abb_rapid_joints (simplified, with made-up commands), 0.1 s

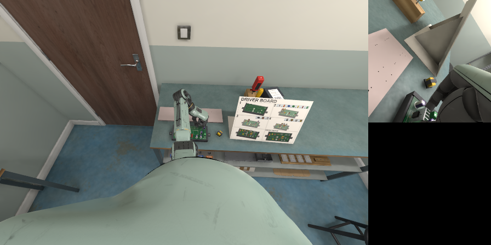R joints -16 31 62 -39 -110 87, 612 28 74, -26 -7 -96, 12 -99 4, 8, tips 20 37 148, 21 75 150, 8 53 76, -13 51 67. Torso joints 752. Base. Camera 98 16 899, 52 12 -84, 23 -97 0
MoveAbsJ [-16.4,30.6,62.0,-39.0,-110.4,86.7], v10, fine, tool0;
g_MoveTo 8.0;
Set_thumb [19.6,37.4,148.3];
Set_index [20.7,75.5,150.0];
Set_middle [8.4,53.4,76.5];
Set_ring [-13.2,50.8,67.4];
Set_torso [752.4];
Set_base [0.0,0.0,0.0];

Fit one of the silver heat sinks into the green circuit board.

MoveAbsJ [-16.3,30.6,62.1,-38.5,-110.3,86.6], v20, fine, tool0;
g_MoveTo 0.0;
Set_thumb [20.3,47.9,145.3];
Set_index [21.8,65.6,147.2];
Set_middle [8.4,53.4,76.4];
